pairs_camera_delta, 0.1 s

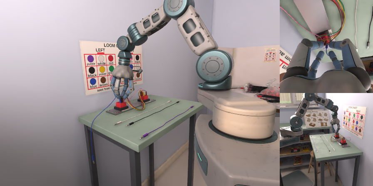R -101 10 799, -13 96 24, -32 18 -93, 29, tips 0 -24 158, 23 0 157, 0 23 157, -23 0 157. Base. Camera 1120, -4 -98 -22

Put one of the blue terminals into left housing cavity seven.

position x=+1 y=-13 z=-3 rotation rx=+0.0 ry=+0.1 rz=-0.1 grip=+3 thumb thumb_x=+0 thumb_y=-4 thumb_z=+1 index index_x=+0 index_y=+0 index_z=+0 middle middle_x=+0 middle_y=+0 middle_z=+0 ring ring_x=+0 ring_y=+0 ring_z=+0 | base forward=+0 left=+0 turn_left=+0.0
